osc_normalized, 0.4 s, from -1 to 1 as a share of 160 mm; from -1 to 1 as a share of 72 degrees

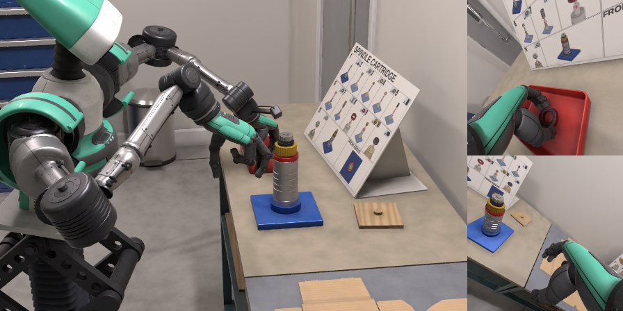R 429 -148 219, 0 0 -100, 98 19 0, 67, tips 15 6 125, 24 87 126, 6 87 126, -10 40 66, -21 39 60. L 442 376 18, 0 0 -100, -47 -88 0, 39, tips 16 -20 124, 24 -74 125, 6 -74 125, -10 -42 56, -22 -41 51. Camera 600 -1528 875, -12 91 -41, 99 12 -2

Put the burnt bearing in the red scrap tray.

[0.000, -0.001, 0.000, 0.000, 0.000, 0.000, -0.39, 0.000, 0.000, 0.000, 0.000, 0.000, 0.000, 0.000, 0.000, 0.000, 0.000, 0.000, 0.000, 0.000, 0.000, 0.000, -0.001, 0.005, 0.007, 0.005, -0.003, 0.000, 0.17, -0.009, 0.133, 0.031, 0.007, -0.076, 0.013, -0.001, -0.068, 0.015, 0.000, 0.000, 0.000, 0.000, 0.000, 0.000]
